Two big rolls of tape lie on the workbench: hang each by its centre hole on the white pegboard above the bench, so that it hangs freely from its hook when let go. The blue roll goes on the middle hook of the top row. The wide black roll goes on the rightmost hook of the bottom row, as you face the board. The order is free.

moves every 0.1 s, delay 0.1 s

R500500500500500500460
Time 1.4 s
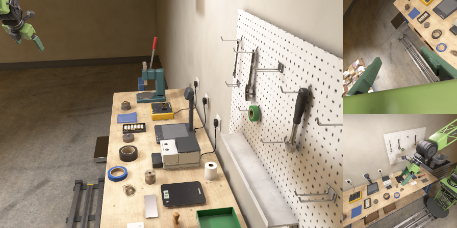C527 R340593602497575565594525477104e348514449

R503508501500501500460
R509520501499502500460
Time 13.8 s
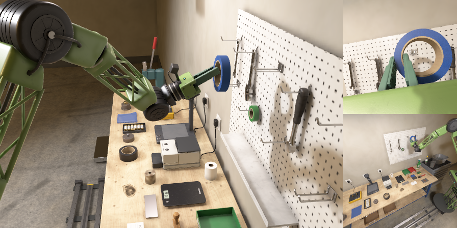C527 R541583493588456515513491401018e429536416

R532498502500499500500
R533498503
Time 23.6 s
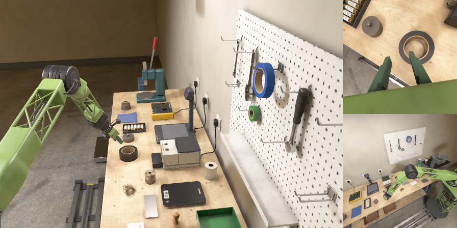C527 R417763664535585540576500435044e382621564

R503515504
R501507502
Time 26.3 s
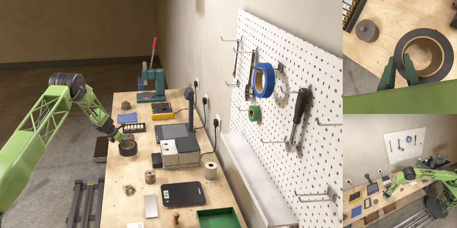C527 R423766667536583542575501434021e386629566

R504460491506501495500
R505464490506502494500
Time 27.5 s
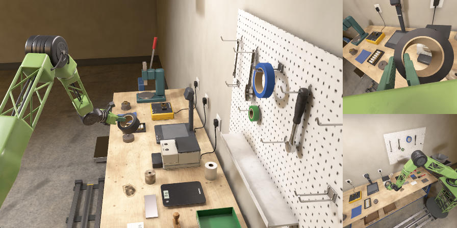C527 R432708643565542564569503428021e381584545

R511453468513503488500
R511453467513504488500
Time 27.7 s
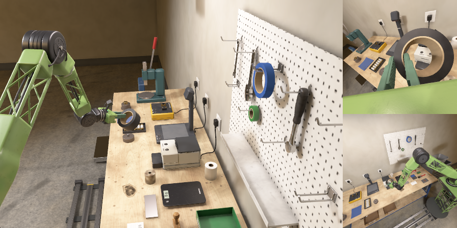C527 R434698636569530566568505427021e380578541

R511455466513504488500
R512455464513504488500
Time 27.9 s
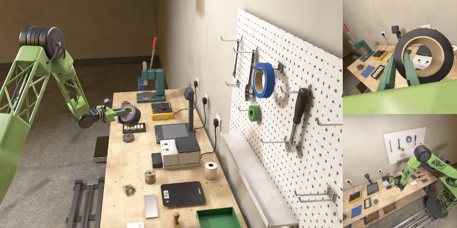C527 R436688629573517566566507426021e381574538

R512456463513504488500
R512456463513504488500
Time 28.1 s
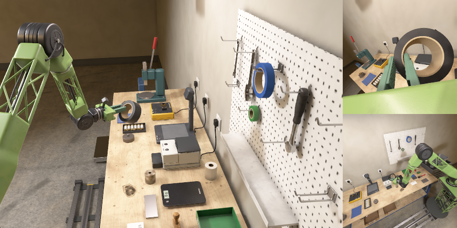C527 R439678621575505566565509425021e381570534

R511457463513504488500
R511458462512504489500
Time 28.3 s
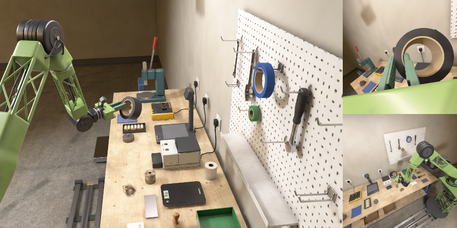C527 R441668613577492564564511424021e383567531

R511458460512504489500
R512458459512503489500
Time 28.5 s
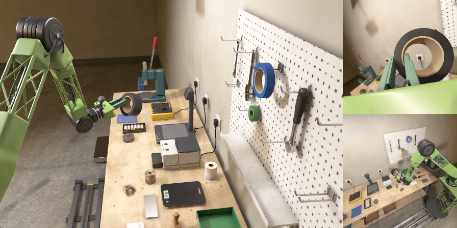C527 R443659604577481561563513424021e384564528

R512460460511503490500
R512461459510504490500
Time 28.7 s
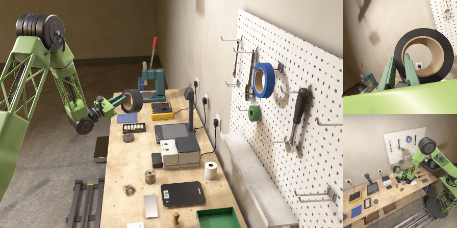C527 R445650595576470557563515424021e387560525

R510462460509503491500
R510465462508503493500
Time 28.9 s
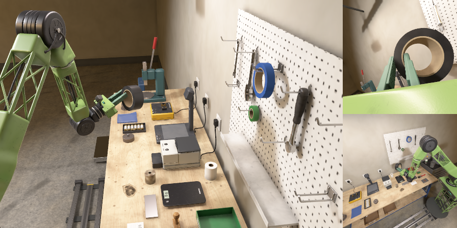C527 R447642587575461553563516424021e389557521

R509471468506502495500
R507479478503501497500
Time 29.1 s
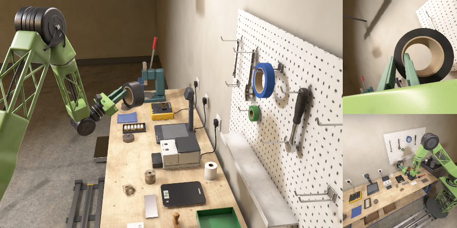C527 R449634579574455550562518424021e391554516

R505489487501501498500
R502495495
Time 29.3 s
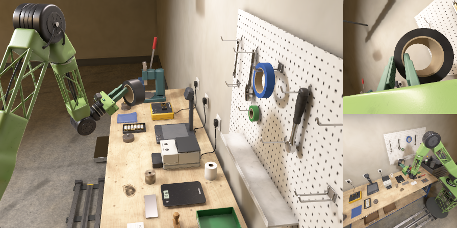C527 R451631574573453549562518424021e393551512

hold
hold
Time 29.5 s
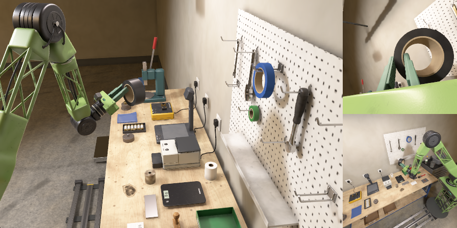C527 R451630574573452548562518424021e393550511

hold
B498499498
B492497492
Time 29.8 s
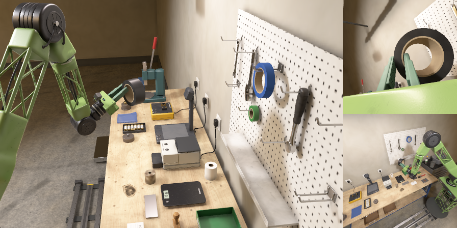C527 R451630574573452548562518424021e393550511

B482495484
B472491474
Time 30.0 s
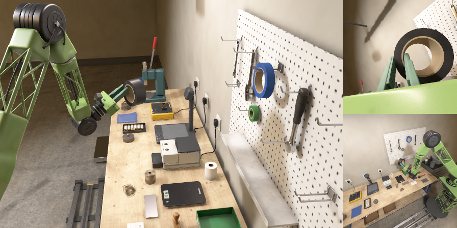C527 R453630572574452548561518423021e394550509

B464487466
B456484458
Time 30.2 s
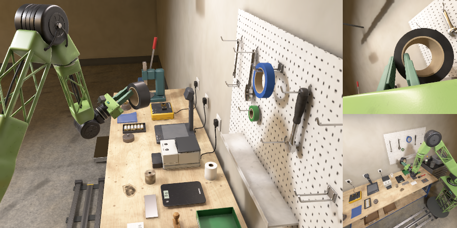C527 R460630562575452545558518421021e399550502

R500499499 B450480452
B445476447
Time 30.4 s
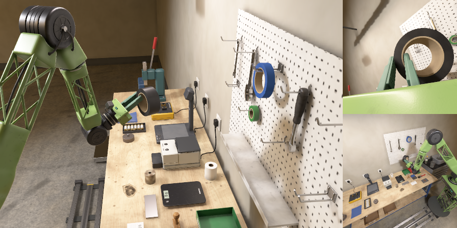C527 R472630546578452540553518417021e408550489

B442473444
B441469442
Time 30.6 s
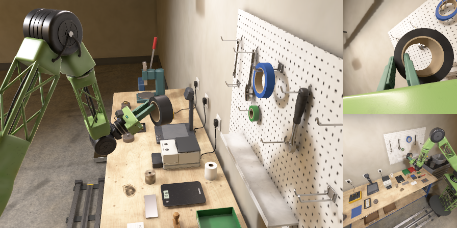C527 R487630523581452534547518413021e419550472

B442465441
B444463441
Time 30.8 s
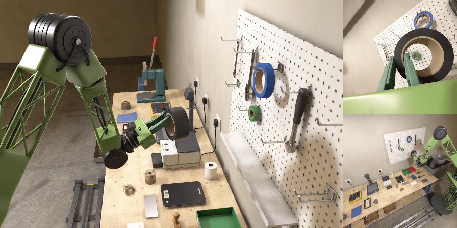C527 R503630496584452527539518410021e430550451

B448463444
B454464448
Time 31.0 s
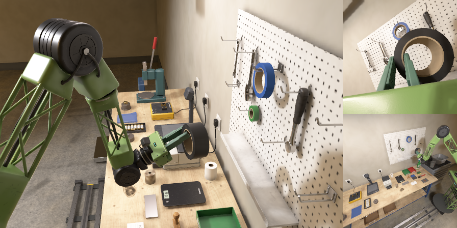C527 R518630467586452519531518406021e442550429

B461466453
B467469459
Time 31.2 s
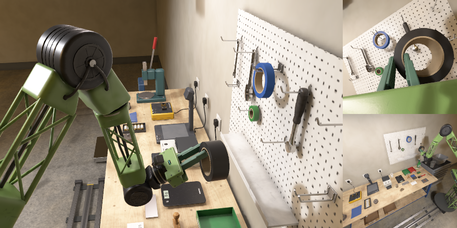C527 R530630441587452512523518404021e451550409

B474474467
B481480475
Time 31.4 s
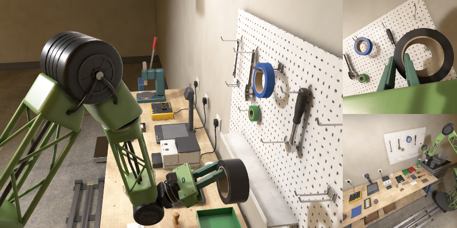C527 R539630419588452507517518403021e458550393

B489487484
B496495493
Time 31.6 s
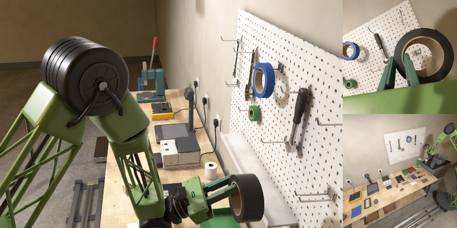C527 R544630406588452503513518402021e462550383

hold
hold
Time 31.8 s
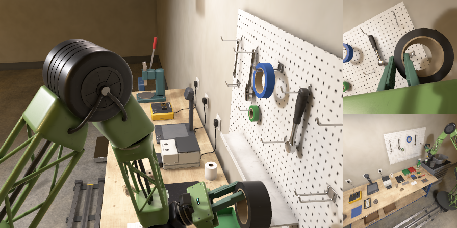C527 R546630401588452502512518402021e463550380

hold
hold
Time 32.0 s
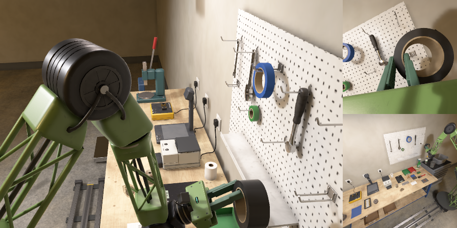C527 R545630403588452502512518402021e463550380

hold
hold
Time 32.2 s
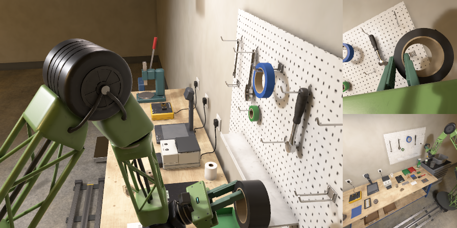C527 R546630402588452502512518402021e463550380

hold
hold
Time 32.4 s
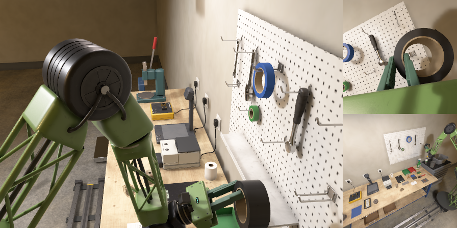C527 R546630402588452502511518402021e463550380

hold
R509500501
R518500502
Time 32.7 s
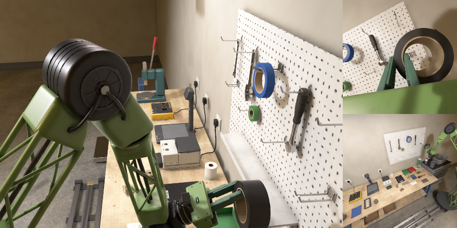C527 R546630402588452502512518402021e463550380

R526500503
R530499503
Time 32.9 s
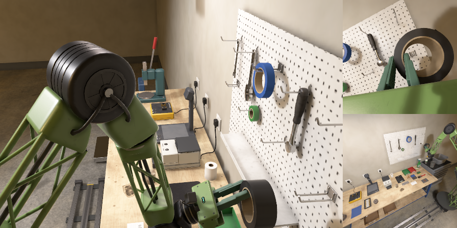C527 R551630403588452502511518402021e465551380

R532499504499500501500
R533500504
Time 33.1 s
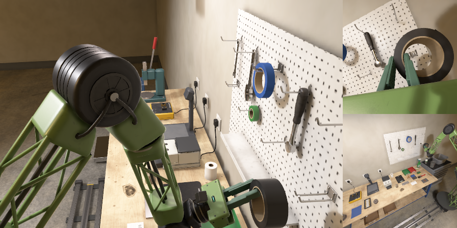C527 R558630404588452501511518402021e468552379

R533500504500499501500
R533500504
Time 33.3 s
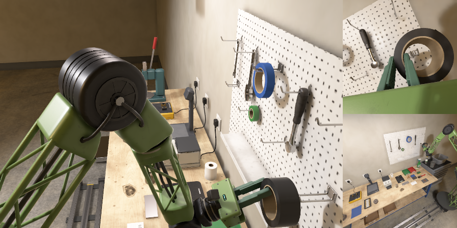C527 R565630405588453502511518402021e470554377

R531499504
R530500504
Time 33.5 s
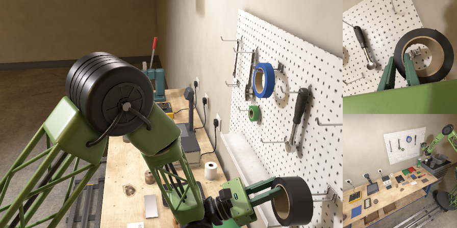C527 R572630406588453502512518402021e473555377

R528501503
R524503503
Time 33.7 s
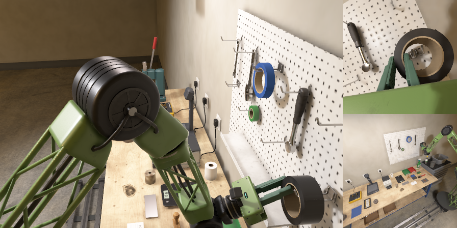C527 R579630406588453502512518402021e476557376

R515508502
R507513501
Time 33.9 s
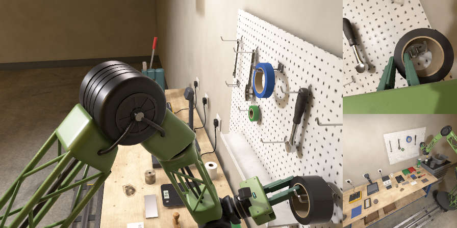C527 R583631407588453502512518402021e479559376

R503514500
R501512500
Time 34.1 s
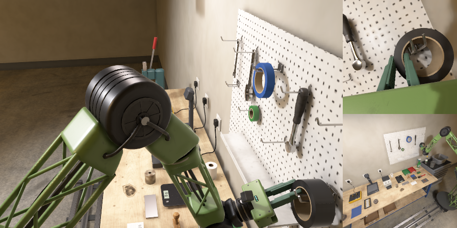C527 R584635407589454502512518402021e481562376

R499508500
R499505500
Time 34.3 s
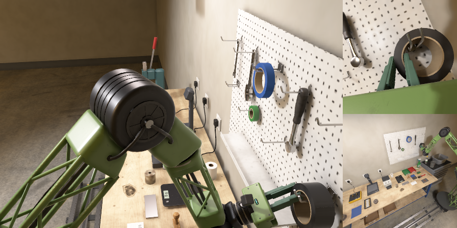C527 R584637407589454502512518402021e482564377

R500502500
hold
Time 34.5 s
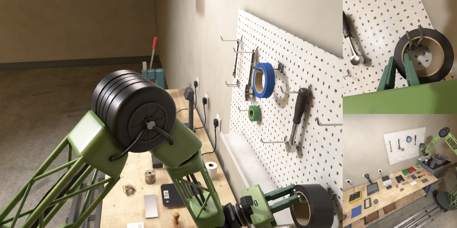C527 R584638407589454502512518402021e483564378

hold
hold
R500500500500500500517
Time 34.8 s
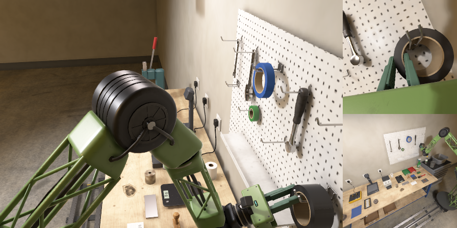C527 R584638407588453502512518402021e483565378

hold
hold
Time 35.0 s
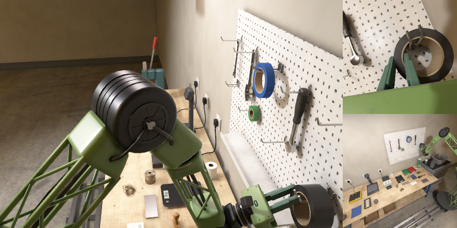C527 R584638407588453502512518402024e483565378

hold
R494501499
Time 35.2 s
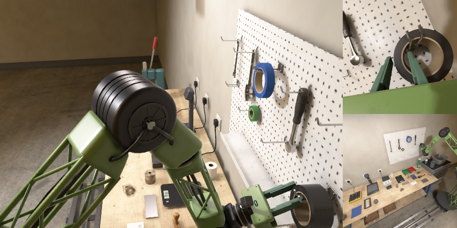C527 R584638407588453502512518402038e483565378

R482503498
R470504497
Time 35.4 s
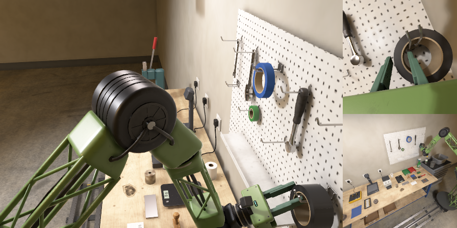C527 R584638407588453502512518402038e483564378

R460506495
R455507495500500500540
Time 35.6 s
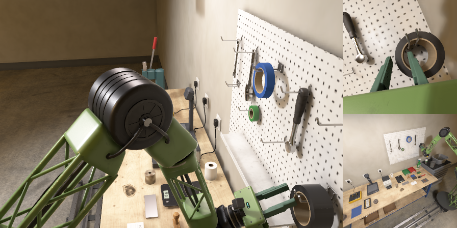C527 R577639406589454502512518402038e481563379

R452507495500500500540
R455506495500501500540
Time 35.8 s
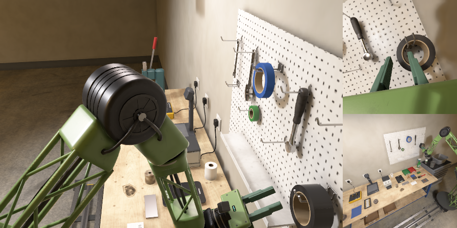C527 R567641405589454503512518402041e478562381

R461505495500501499540
R470505496500500499538
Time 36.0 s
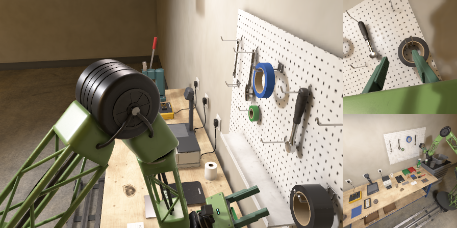C527 R557642404589454502512518402066e475560383

R480504498
R488501499
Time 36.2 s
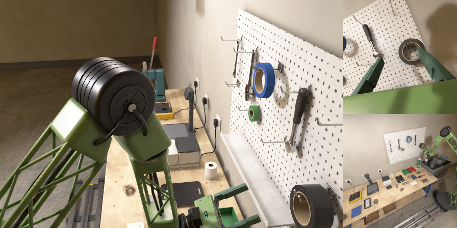C527 R551643403589454503512517402095e473560385

hold
hold
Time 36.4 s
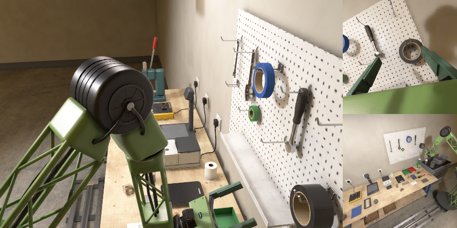C527 R548643403588453503512518402104e472560386

hold
hold
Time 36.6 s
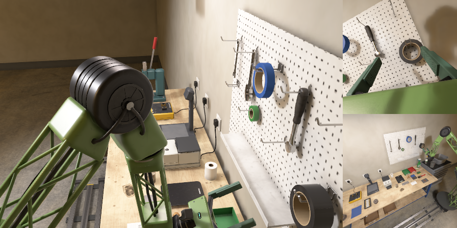C527 R548643403588453503512518402104e472560386

hold
hold
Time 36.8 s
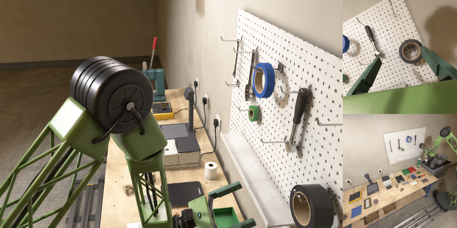C527 R547643403588453502512518402104e472560386

hold
hold
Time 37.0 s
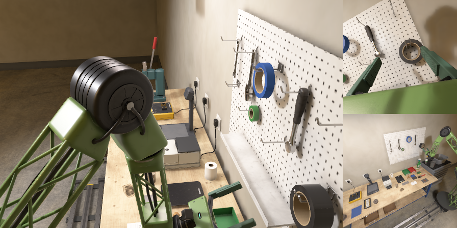C527 R548643403588453502512518402104e472560386

hold
hold
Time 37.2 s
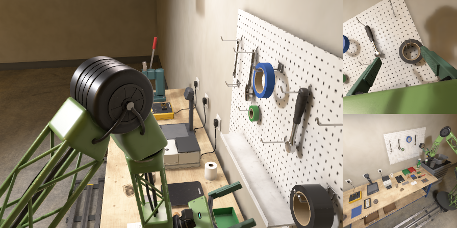C527 R548643403588453502512518402104e472560386

hold
hold
